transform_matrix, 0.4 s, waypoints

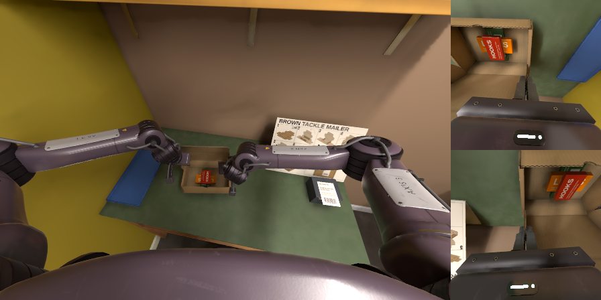R 507 -3 169, 64 9 -76, -11 99 2, 3. L 498 215 180, 38 3 -92, 3 100 4, 3. Base. Head 2 52. Camera 128 4 760, 62 2 -79, 4 -100 0
right matrix: -0.761 -0.114 0.638 0.507 -0.076 0.993 0.087 -0.003 -0.644 0.018 -0.765 0.169; gripper: 0.003
left matrix: -0.924 0.026 0.382 0.498 0.040 0.999 0.030 0.215 -0.381 0.043 -0.924 0.180; gripper: 0.003
base: 0.000 0.000 0.000
head: 0.036 0.906

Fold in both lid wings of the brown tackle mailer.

right matrix: -0.708 -0.133 0.694 0.502 -0.081 0.991 0.107 -0.006 -0.702 0.020 -0.712 0.149; gripper: 0.000
left matrix: -0.837 -0.190 0.514 0.481 -0.170 0.982 0.086 0.203 -0.521 -0.015 -0.854 0.168; gripper: 0.000
head: 0.037 0.906
